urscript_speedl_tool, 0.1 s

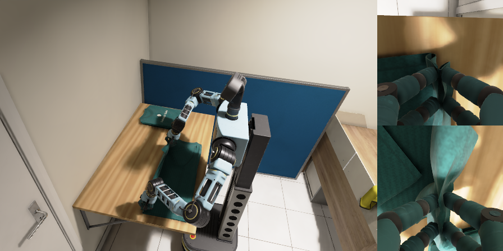R -41 1107 1204, -23 91 34, -95 -29 13, 0, tips 18 -6 131, 19 9 132, -19 8 132, -19 -8 132. L -160 1205 746, -31 95 6, -93 -31 18, 0, tips 18 7 132, 19 -10 131, -19 -7 131, -19 9 132. Base. Camera 1259, 5 62 78, 100 -8 0

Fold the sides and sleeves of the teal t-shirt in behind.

speedl(in_tool([0.005, -0.109, 0.013, 0.00, 0.05, 0.27]), a=5) # right
rq_move(255) # right
set_thumb([0.000, 0.000, 0.000]) # right
set_index([0.000, 0.000, 0.000]) # right
set_middle([0.000, 0.000, 0.000]) # right
set_ring([0.000, 0.000, 0.000]) # right
speedl(in_tool([0.004, -0.030, 0.001, -0.10, -0.02, -0.02]), a=5) # left
rq_move(255) # left
set_thumb([0.000, 0.000, 0.000]) # left
set_index([0.000, 0.000, 0.000]) # left
set_middle([0.000, 0.000, 0.000]) # left
set_ring([0.000, 0.000, 0.000]) # left
set_base([0.000, 0.000, 0.00])
